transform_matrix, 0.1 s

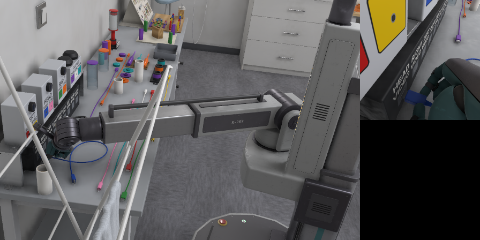R 771 405 29, 45 21 -87, 22 -97 -12, 0, tips 17 37 104, 19 61 104, 7 32 75, -8 29 69, -16 30 59. Base. Camera 61 1417 874, 22 -85 -48, -95 -30 10
matrix: 0.868 0.220 0.445 0.771 0.136 -0.968 0.211 0.405 0.477 -0.123 -0.870 0.029; gripper: 0.000; thumb: 0.017 0.037 0.104; index: 0.019 0.061 0.104; middle: 0.007 0.032 0.075; ring: -0.008 0.029 0.069; little: -0.016 0.030 0.059
base: 0.000 0.000 0.000

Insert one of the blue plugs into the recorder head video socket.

matrix: 0.874 0.204 0.441 0.775 0.124 -0.971 0.205 0.407 0.470 -0.124 -0.874 0.030; thumb: 0.023 0.065 0.080; index: 0.025 0.036 0.081; middle: 0.007 0.032 0.072; ring: -0.008 0.028 0.065; little: -0.016 0.031 0.058
